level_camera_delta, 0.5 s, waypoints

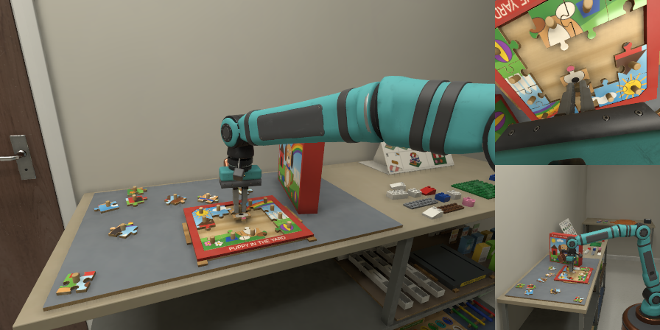R -18 354 680, 0 100 0, -98 0 -21, 10. Camera 400, 0 31 95, 100 -1 0

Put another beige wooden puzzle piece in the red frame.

R500510501500500500490
